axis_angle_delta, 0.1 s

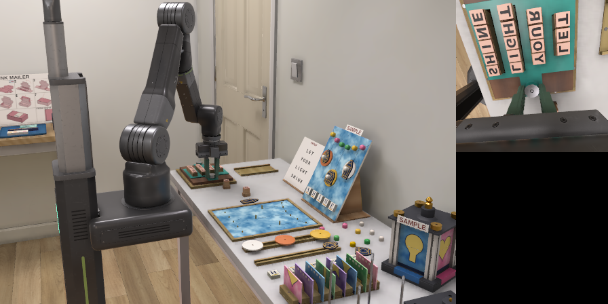R 347 222 41, 0 0 -100, 100 -5 0, 24. Base. Camera -217 -1478 653, 33 90 -28, 94 -35 -1

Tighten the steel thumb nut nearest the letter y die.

position: 0.0 0.0 0.0; rotation: -0.01 0.01 -1.00 1.9; gripper: 0.0
base: 0.0 0.0 0.0
